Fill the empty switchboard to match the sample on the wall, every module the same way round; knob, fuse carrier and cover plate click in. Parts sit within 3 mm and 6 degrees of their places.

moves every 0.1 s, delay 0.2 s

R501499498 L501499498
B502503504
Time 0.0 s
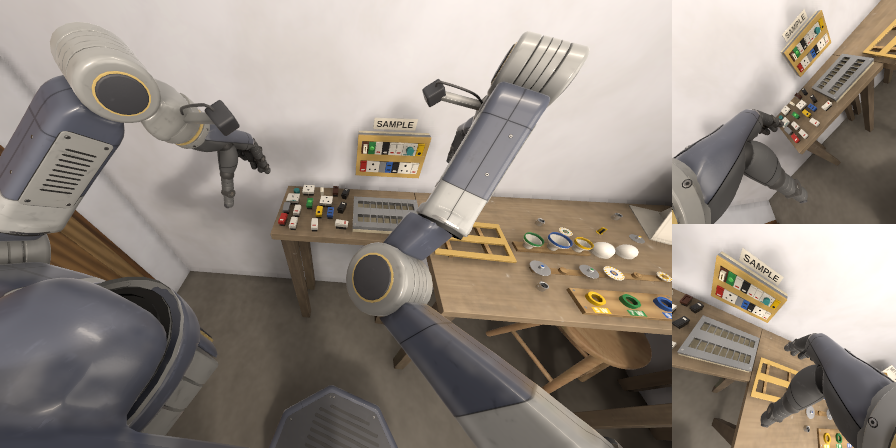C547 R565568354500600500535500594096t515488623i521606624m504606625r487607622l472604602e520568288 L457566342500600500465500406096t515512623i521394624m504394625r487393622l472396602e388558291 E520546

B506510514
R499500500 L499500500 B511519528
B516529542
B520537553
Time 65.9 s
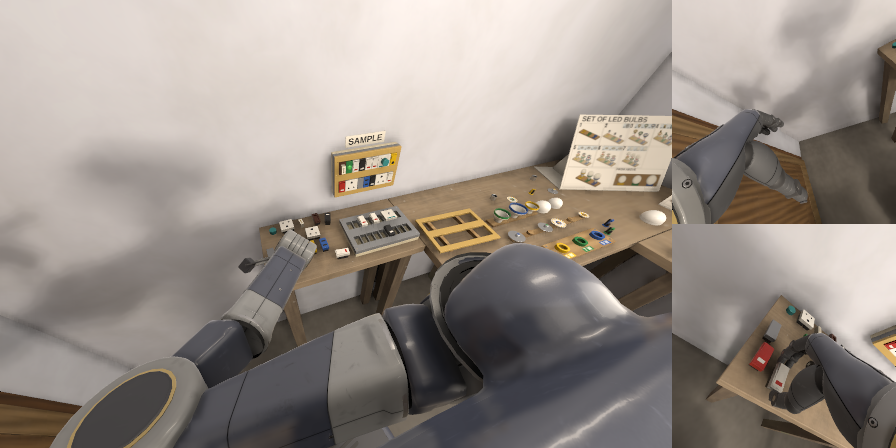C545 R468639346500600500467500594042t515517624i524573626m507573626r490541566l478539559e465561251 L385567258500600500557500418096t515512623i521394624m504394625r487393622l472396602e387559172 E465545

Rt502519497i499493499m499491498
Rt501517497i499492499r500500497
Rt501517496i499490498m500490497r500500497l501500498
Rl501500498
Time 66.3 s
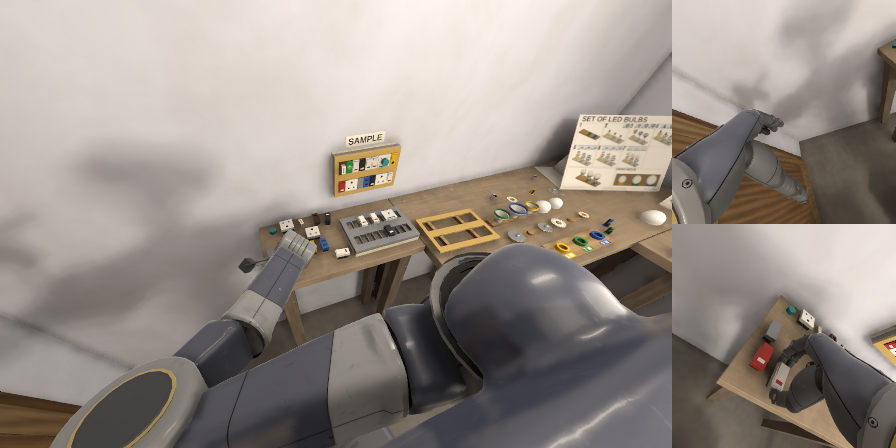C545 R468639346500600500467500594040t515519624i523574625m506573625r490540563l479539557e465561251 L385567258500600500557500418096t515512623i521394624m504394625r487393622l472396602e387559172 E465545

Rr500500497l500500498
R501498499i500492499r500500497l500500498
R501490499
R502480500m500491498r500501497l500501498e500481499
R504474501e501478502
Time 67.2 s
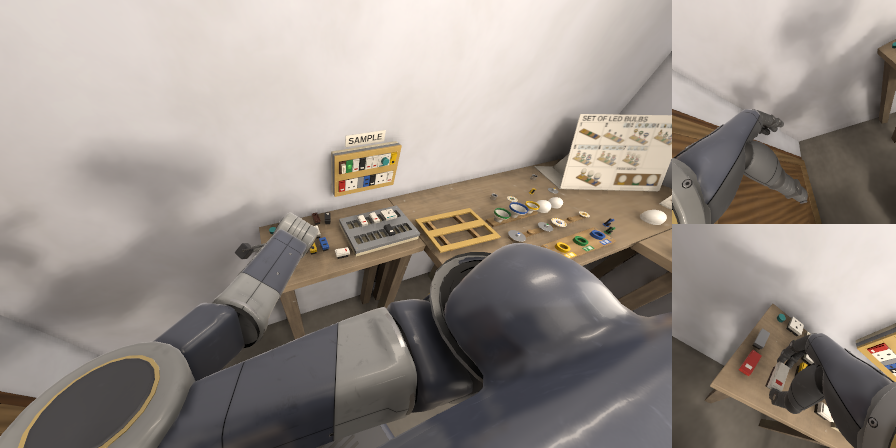C545 R470627347499600500467500594039t515519624i524573626m507573625r490541557l479541552e466553252 L385567258500600500557500418096t515512623i521394624m504394625r487393622l472396602e387559172 E465545

R543496530501500503500e496509551
R545498530e500510556
R546498531501500502500e506510560
R545498531501499503500e510507560
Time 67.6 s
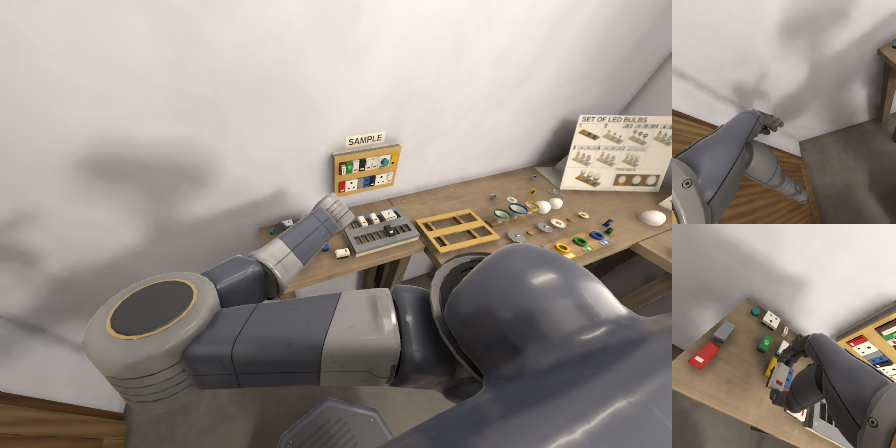C545 R487624359496600501467498594039t514519624i524573626m507573626r490542556l478542551e463555269 L385567258500600500557500418096t515512623i521394624m504394625r487393622l472396602e387559172 E465545

R545499530501499503500e517507561
R545499530501500503500e521508556
R545498531e526506554
R546498531500500502500t502518496m499490497r500501499e532503552
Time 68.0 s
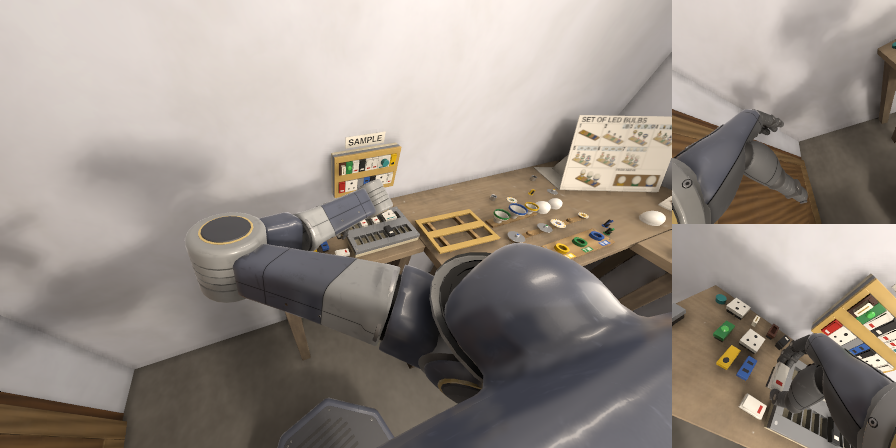C545 R507624373492600502466496594039t514519624i524573626m507573626r490542556l478542551e467559295 L384568257500600500557500418096t515512623i521394624m504394625r487393622l472396602e387560171 E465545

R545498530501500503500e535502549
R544499529501500503500e537504543
R542498529501500502500e537503536
R538500525501500502500e536505530
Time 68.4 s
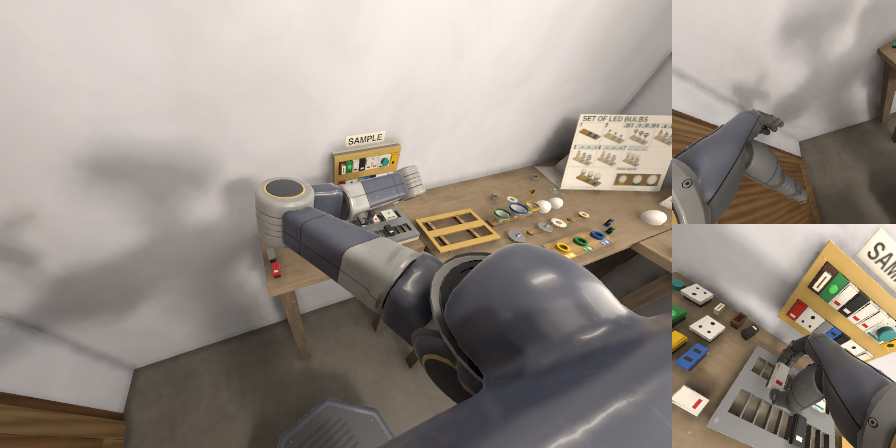C545 R524623385489599502466494594039t515519624i524573626m506573626r490542556l478542551e481560318 L384567257500600500557500418096t515512623i521394624m504394625r487393622l472396602e387559171 E465545

R531502521e530504522
R519509513
R509515505500501501500
R504515501
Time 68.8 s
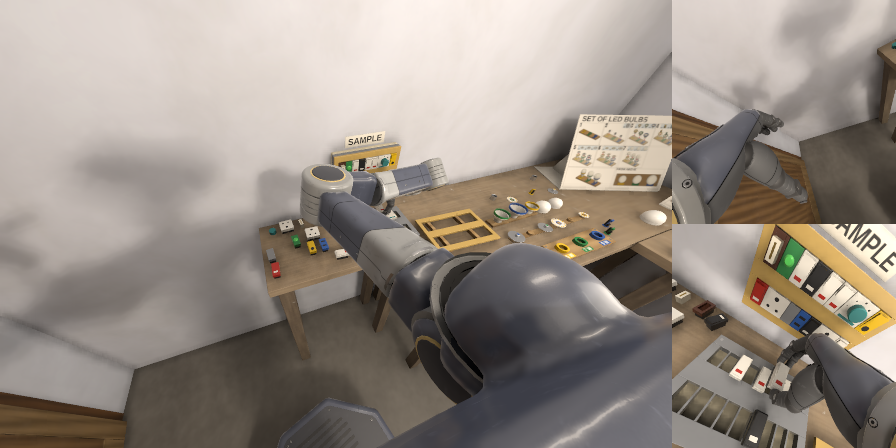C545 R541624397486599503466493594039t515519624i524573626m506573626r490543556l478542551e497562332 L384567257500600500557500418096t515512623i521394624m504394625r487393622l472396602e386560171 E465545

R501511500501500500500
Ri498491498
R500501499
hold
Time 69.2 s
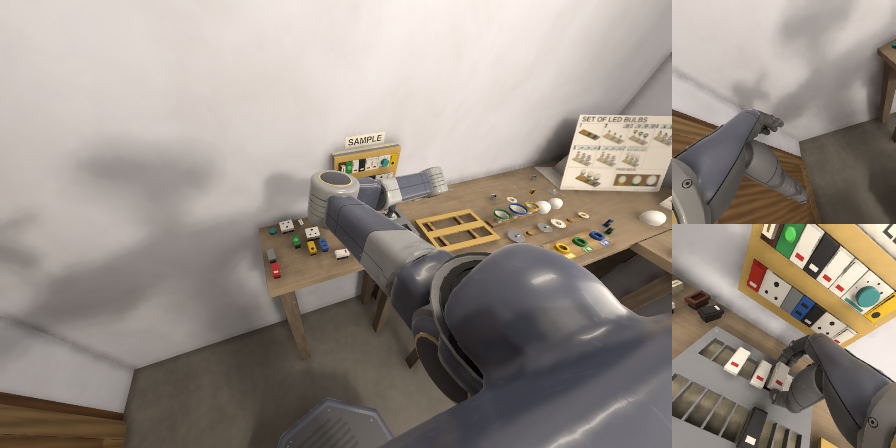C545 R542630398485599503466492594039t515519624i524573626m506573626r490543556l478542551e500566334 L384568257500600500557500418096t515512623i521394624m504394625r487393622l472396602e387560171 E465545

hold
R500501500
R499503500500501500500
R499503500
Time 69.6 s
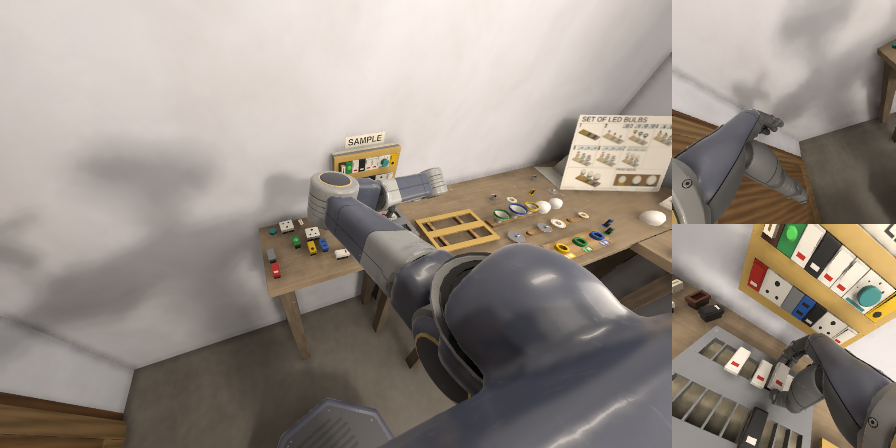C545 R542631398485599503466492594039t515519624i523573625m506573625r490543556l478542551e500566334 L384567257500600500557500418096t515512623i521394624m504394625r487393622l472396602e387560171 E465545

R500502499
R502501499
R504500500
R503500499
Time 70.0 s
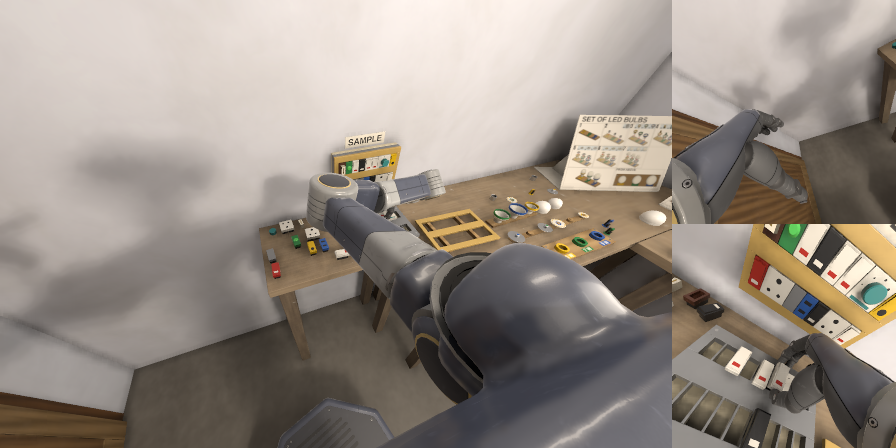C545 R541632399486599503467492594039t515519624i523573625m506573625r490543556l478542551e499567333 L384567257500600500557500418096t515512623i521394624m504394625r487393622l472396602e387560171 E465545

R502500497499500499500
R500501498499500495500
R498502499499500492500e487501492
R497503500498500491500
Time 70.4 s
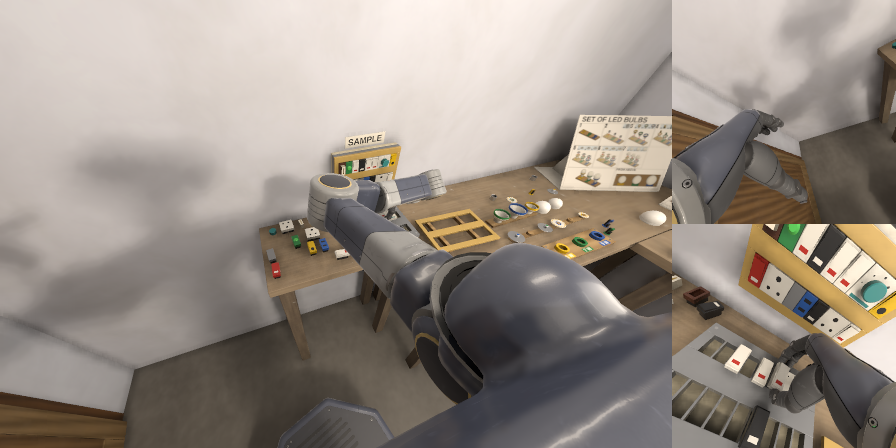C545 R542632398487599502467493594039t515519624i523573625m506573625r490543556l478542551e500567334 L384567257500600500557500418096t515512623i521394624m504394625r487393622l472396602e387560171 E465545

R497503500498500492500
R498502500499500495500
hold
hold
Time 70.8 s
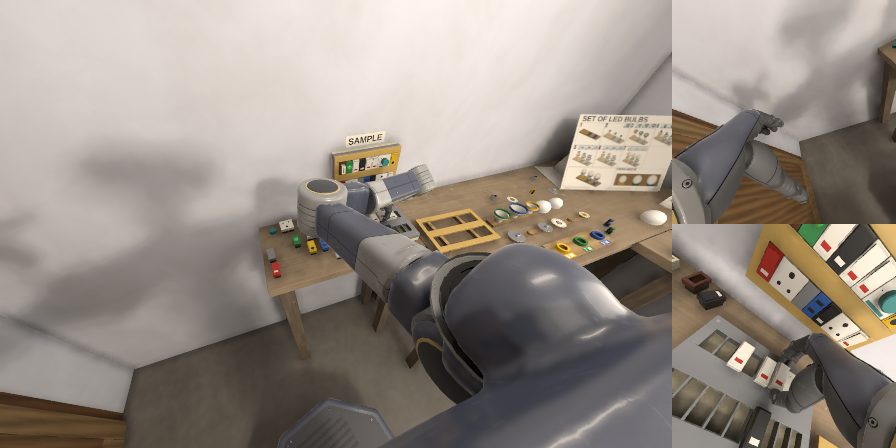C545 R541633398499600500466500594039t515519624i523573625m506573625r490543556l478542551e495568330 L384567257500600500557500418096t515512623i521394624m504394625r487393622l472396602e387559171 E465545

R501500499
Rt500513498i500493499m500493498
R501503500t500504500i500498500m500498500
R501506500t500499500i500501500m500501500
R501505499t500498500i500502500m500502500
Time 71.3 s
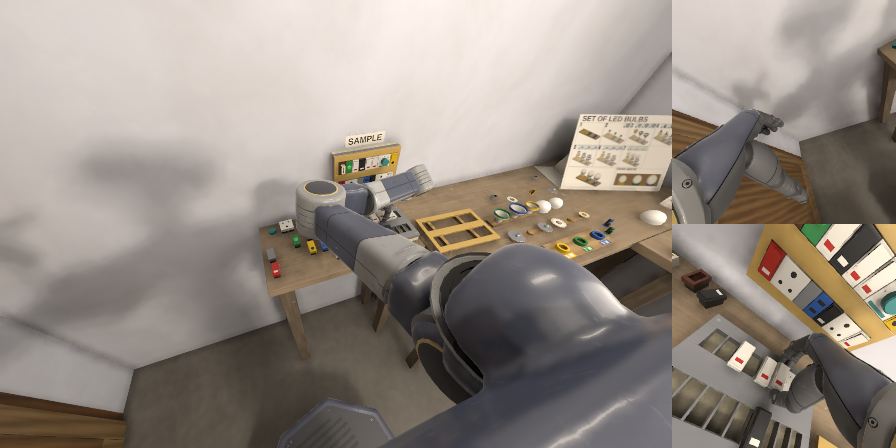C545 R541633398500600500466500594039t515519624i523573625m506573625r490543556l478542551e494568330 L384567257500600500557500418096t515512623i521394624m504394625r487393622l472396602e387559171 E465545

Rt500497500i500504500m500504500
Rt500496500i500505500m500505500
R500500499t500495500i500506500m500506500r500500503l500499504
R500495499i500505500m500506500r500499503l500499503
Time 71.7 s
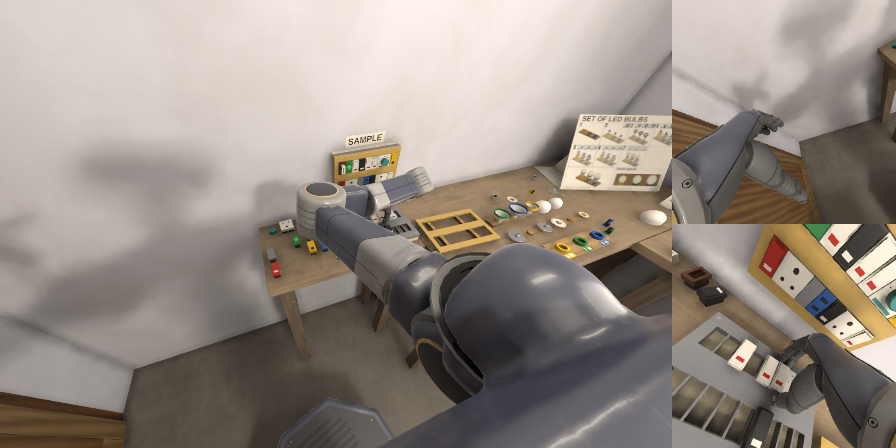C545 R541634399500600500466500594044t515516624i523576626m506575625r490543556l478542551e494569330 L384567257500600500557500418096t515512623i521394624m504394625r487393622l472396602e387559172 E465545

R501488500r500498507l501498506
R501483500t500501500i501500500m500501500r500499503l501499503
R501483499i500499500m500499500l500500503e500489501
R500489499r500500502l500500502
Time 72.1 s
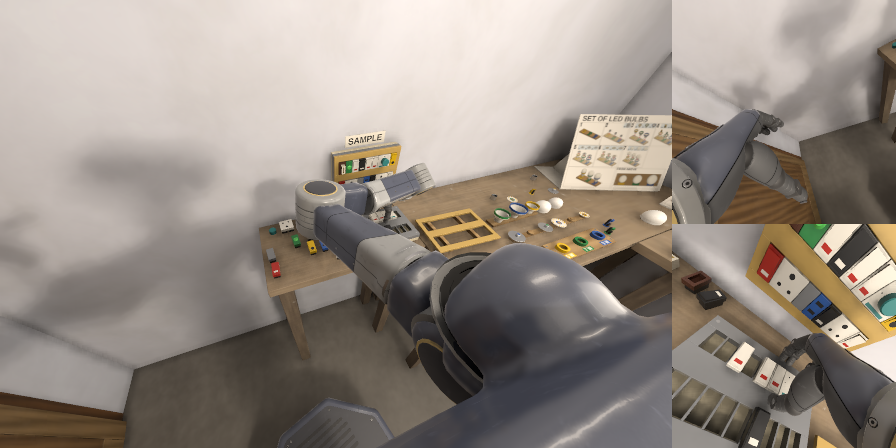C545 R541632398500600500466500594054t515512624i523581626m506581625r490541559l478540555e494568330 L384567257500600500557500418096t515512623i521394624m504394625r487393622l472396602e387559171 E465545

Ri500499500
Rm500499500
Rr500500502l501500501
Rr500500502
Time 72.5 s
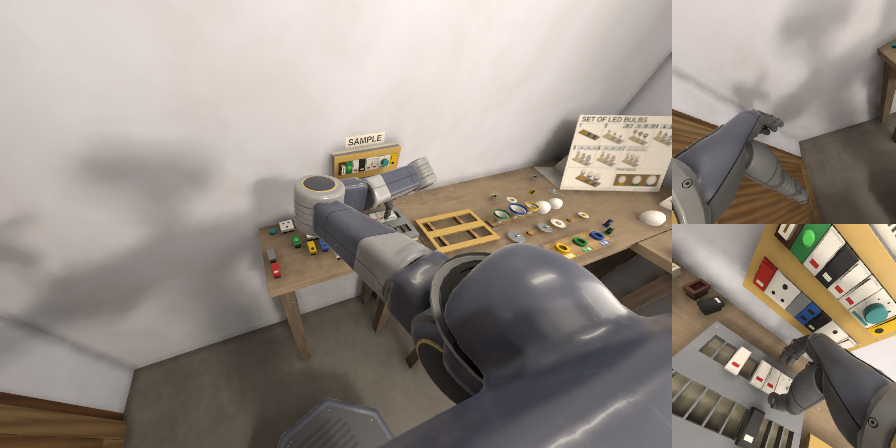C545 R541628398500600500466500594052t515514624i524580626m506580625r490541563l478539558e494565330 L384567257500600500557500418096t515512623i521394624m504394625r487393622l472396602e387559171 E465545

Rr500500502l501500501e500519498
Re501537495
Rr500499501e503541493
R501500500e508541493
Re511541492
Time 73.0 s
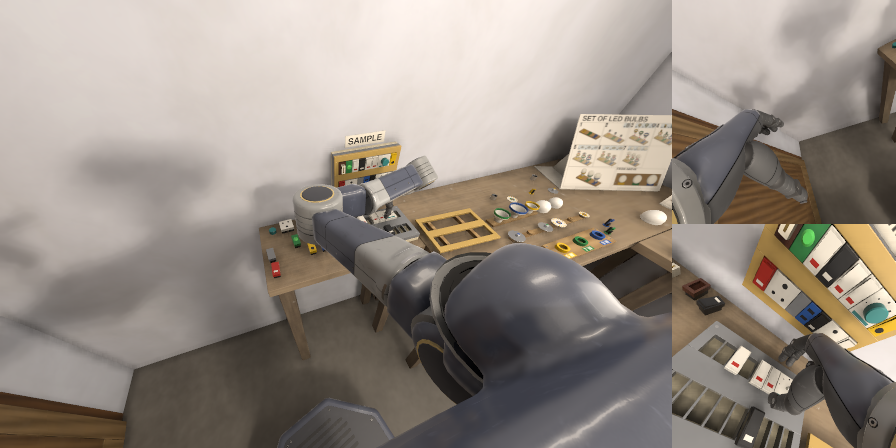C545 R541627398500600500466500594051t515514624i524580626m506580625r490541565l479539559e494573329 L384567257500600500557500418096t515512623i521394624m504394625r487393622l472396602e387559172 E465545

Re514539492
Re517536492
Re520534492
Re522531492
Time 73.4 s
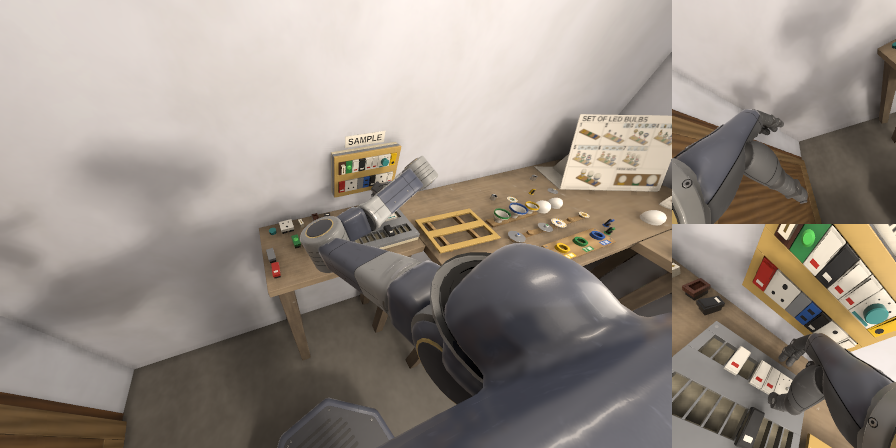C545 R541628399500600500466500594051t515514624i524580626m506580625r490540566l479539559e498591325 L384567257500600500557500418096t515512623i521394624m504394625r487393622l472396602e387559171 E465545

Re523528492
Re525526492
Re526523492
Re527520493
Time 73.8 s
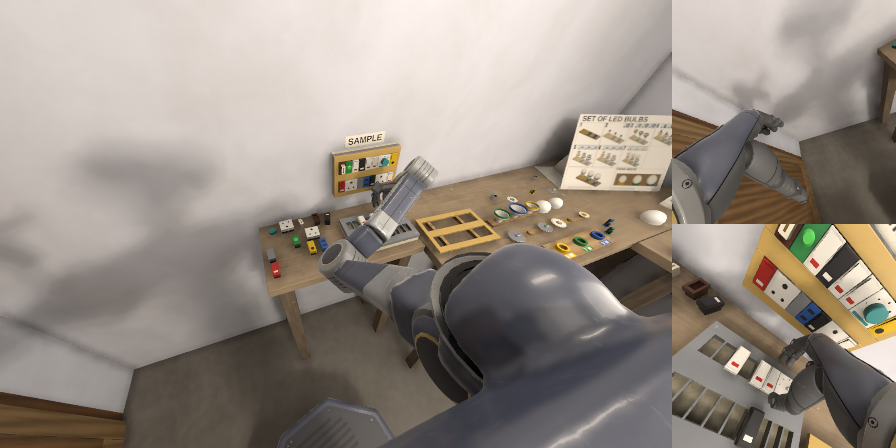C545 R541628399500600500466500594051t515514624i524580626m506580625r490540566l479539559e508605322 L384567257500600500557500418096t515512623i521394624m504394625r487393622l472396602e387559171 E465545

Re527518493
Re528515493
Re528513494
Re527511494
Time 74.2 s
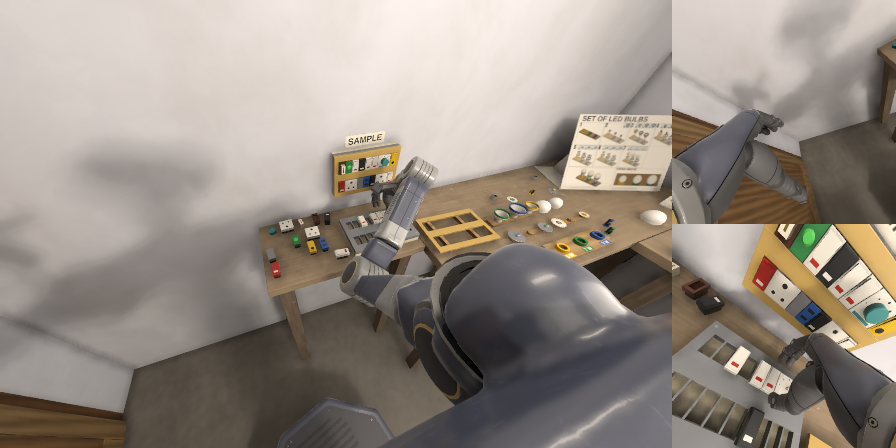C545 R541628399500600500466500594051t515514624i524580626m506580625r490540566l479539559e520614318 L384567257500600500557500418096t515512623i521394624m504394625r487393622l472396602e387559172 E465545

Re523508495
R500499499
hold
hold
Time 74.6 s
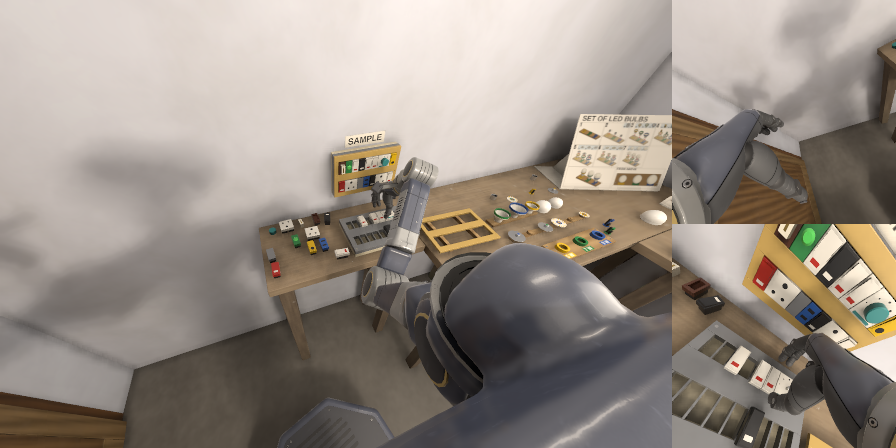C545 R541628399500600500466500594051t515514624i524580626m506580625r490540566l479539559e531619316 L384567257500600500557500418096t515512623i521394624m504394625r487393622l472396602e386559172 E465545

hold
hold
Rt500499500i499501500m500499500
Rt500494501i498508501m499489495
Rt500485501i495517501m499474481
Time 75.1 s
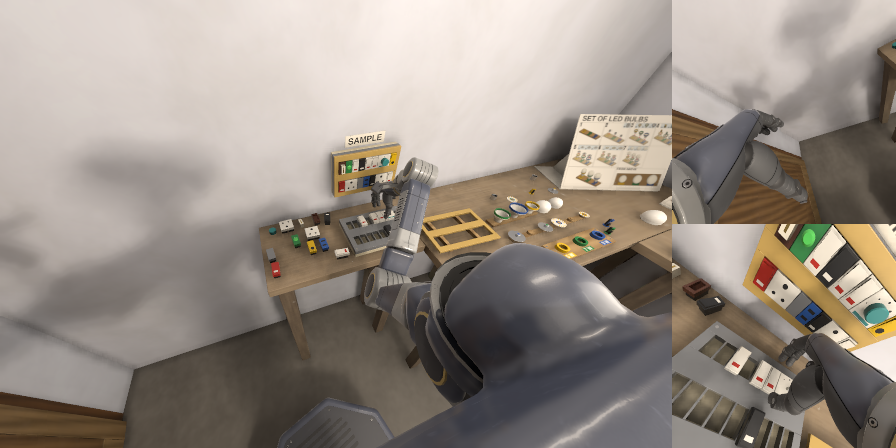C545 R541627398500600500466500594051t515514624i524580626m506580625r490540566l479539559e532619316 L384567257500600500557500418096t515512623i521394624m504394625r487393622l472396602e386559172 E465545

Rt500478499i494522499m499467462
Rt501480498i494517497m500477457
Ri498509497m501489470
Rt500495499i497504499m501499487
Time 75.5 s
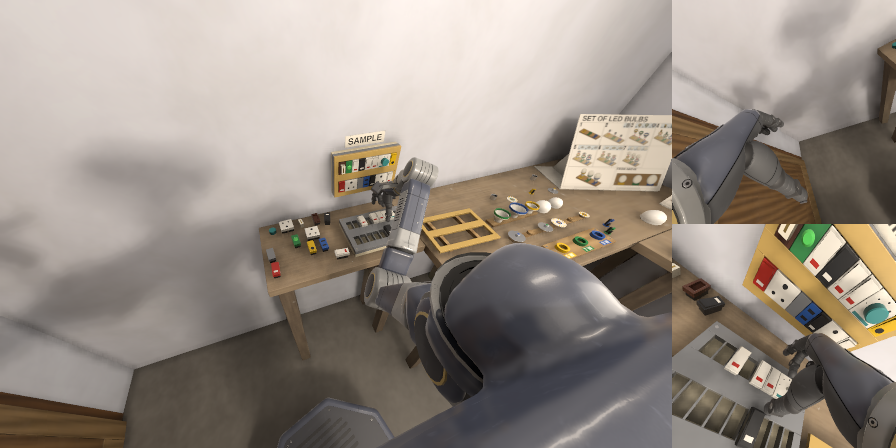C545 R541627398500600500466500594063t515496625i518600626m505549598r490540566l479539559e532619316 L384567257500600500557500418096t515512623i521394624m504394625r487393622l472396602e386559172 E465545

Rm501499495
Ri499501500
R499500497t500508501i500490502
R491500488502503498500t500517501i500482502
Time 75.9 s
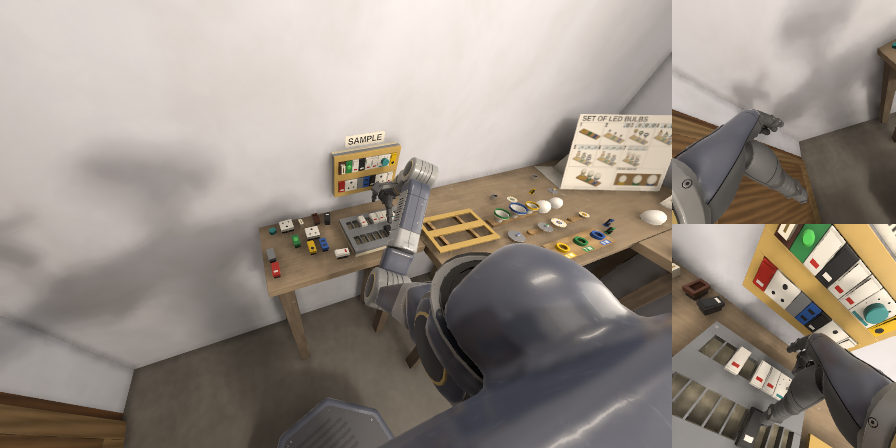C545 R541627398500600500466500594072t515488623i515606623m506544576r490540566l479539559e532619316 L384567257500600500557500418096t515512623i521394624m504394625r487393622l472396602e386559172 E465545

R480500477503506496500t500516501
R468500471504508494500t500513500i500489500
R459500471505509492500t500508500
R453500481505510491500t500507500i500494500m500500499
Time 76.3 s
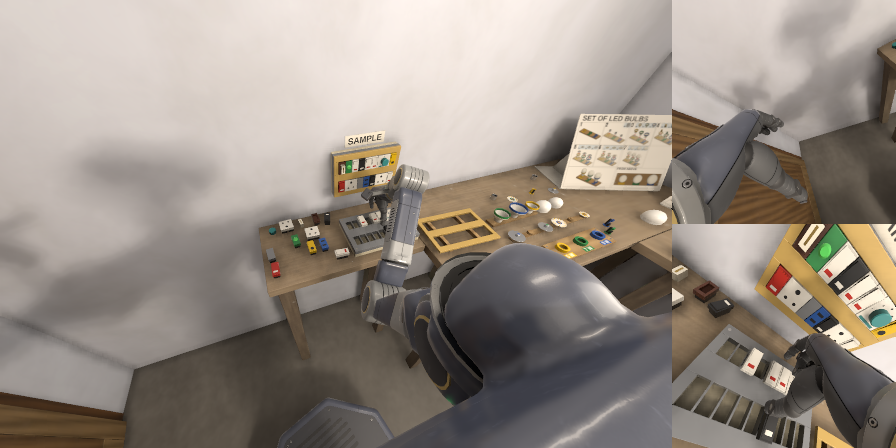C545 R536628393503600502470499596050t515502624i515590626m506544575r490540566l479539559e529623309 L384567257500600500557500418096t515512623i521394624m504394625r487393622l472396602e386559171 E465545

R450500493505510491500i500497500m499500500
R451500509504509493500t500504500i500495500
R454501521503508494500t500504500i500496500m500500499
R460500525503506495500t501510499i501490499m501500497r500501498l500500498
